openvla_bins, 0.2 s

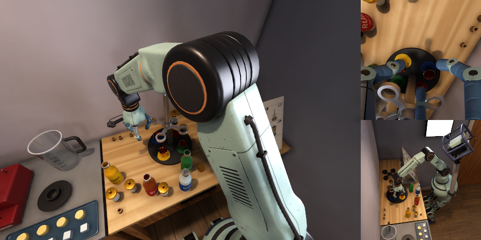R -183 51 653, -1 68 74, -19 -72 66, 58, tips 0 -37 146, 32 18 147, -32 18 146. Base. Camera 712, 0 -68 -73

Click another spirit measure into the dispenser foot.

119 166 103 127 101 99 104 128 128 128 128 128 128 128 128 128 128 128 128
